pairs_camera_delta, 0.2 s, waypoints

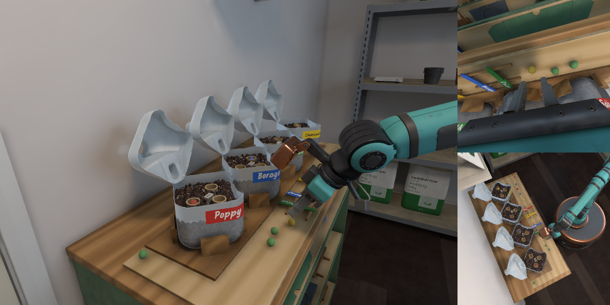R 166 136 676, -47 67 58, -53 32 -79, 29. Camera 436, -2 -93 -36

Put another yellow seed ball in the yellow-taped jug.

position x=+0 y=+2 z=+0 rotation rx=-0.1 ry=-0.1 rz=+0.0
